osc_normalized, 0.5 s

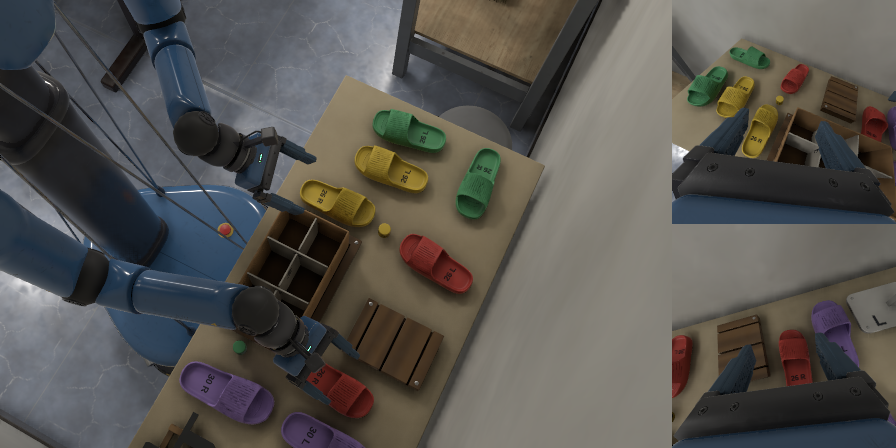R 598 -145 151, 69 -8 -72, -11 -99 0, 84. L 385 133 207, 76 20 -61, 26 -97 0, 94. Base. Camera 650 -255 1367, -14 28 -95, 89 45 0

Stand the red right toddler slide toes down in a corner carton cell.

[-0.021, -0.047, -0.215, -0.001, 0.000, -0.013, -0.79, 0.000, 0.000, 0.000, 0.000, 0.000, 0.000, -1.00, 0.000, 0.000, 0.000]
